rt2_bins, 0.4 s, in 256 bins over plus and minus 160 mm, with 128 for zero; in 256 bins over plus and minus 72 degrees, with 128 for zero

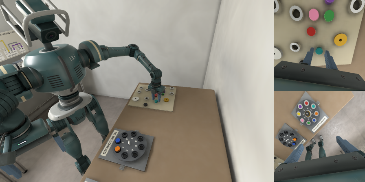R 476 -271 1165, 0 0 -100, -18 -98 0, 110. L 388 442 894, 0 0 -100, 99 12 0, 37. Base. Camera 866 -233 1542, -58 59 -56, 75 66 -9

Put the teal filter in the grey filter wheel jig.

0 128 128 128 128 128 128 0 128 128 124 128 128 128 170 128 128 128
